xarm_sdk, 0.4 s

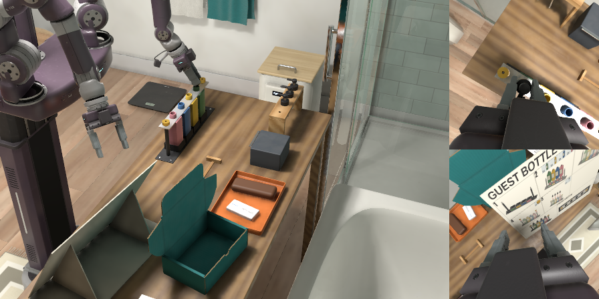R 373 -198 1092, 45 -31 -84, -57 -82 -1, 69. L 358 398 1000, 44 18 -88, 38 -92 0, 30. Base. Camera 1219 -1355 2145, -31 73 -60, 92 39 0
right.set_servo_cartesian([372.7, -197.9, 1092.1, -179.5, -33.2, -35.3])
right.set_gripper_position(620)
left.set_servo_cartesian([357.8, 398.3, 999.6, 179.9, -28.3, 22.6])
left.set_gripper_position(274)
base.move(0.0, 0.0, 0.0)

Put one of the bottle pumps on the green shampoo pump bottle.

right.set_servo_cartesian([372.9, -197.6, 1092.1, -179.5, -33.2, -35.3])
left.set_servo_cartesian([359.0, 397.8, 985.6, 179.8, -28.3, 22.6])
left.set_gripper_position(149)
base.move(0.1, 0.2, 0.0)
